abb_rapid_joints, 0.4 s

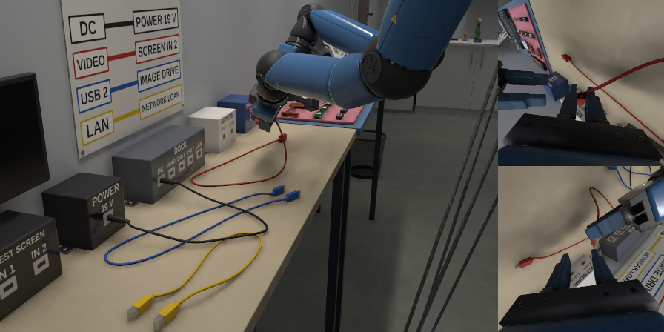R joints 33 12 94 37 -105 -7, 500 -335 137, 28 51 -81, 18 80 57, 40. L joints -42 20 68 29 -45 23, 496 -263 95, 28 -71 -65, 24 70 -67, 19. Torso joints 801. Base. Camera 164 863 389, 30 -90 -33, -95 -32 0
T_ROB_R: MoveAbsJ [33.1,11.9,93.9,37.0,-105.3,-7.4], vmax, fine, tool0;
T_ROB_R: g_MoveTo 39.7;
T_ROB_L: MoveAbsJ [-42.0,20.4,67.7,28.8,-45.5,22.5], vmax, fine, tool0;
T_ROB_L: g_MoveTo 18.7;
Set_torso [801.4];
Set_base [0.0,0.0,0.0];

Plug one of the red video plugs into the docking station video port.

T_ROB_R: MoveAbsJ [29.9,3.6,109.5,17.8,-98.9,-11.5], vmax, fine, tool0;
T_ROB_L: MoveAbsJ [-41.3,19.9,76.3,7.2,-61.7,35.3], vmax, fine, tool0;
T_ROB_L: g_MoveTo 0.0;
Set_base [0.1,0.1,0.0];
